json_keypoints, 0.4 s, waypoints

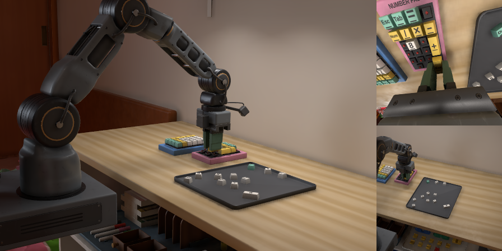R 546 18 54, 0 0 -100, 1 -100 0, 16. Base. Camera -307 -1103 407, 55 81 -21, 83 -56 2
{"arm": {"points": [546.2, 18.1, 173.8, 546.2, 36.5, 53.8, 546.4, 0.1, 53.8]}, "base": [0.0, 0.0, 0.000]}

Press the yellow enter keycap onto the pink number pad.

{"arm": {"points": [546.5, 18.7, 161.8, 546.2, 35.4, 41.7, 546.5, 1.2, 41.8]}, "base": [0.0, 0.0, 0.001]}
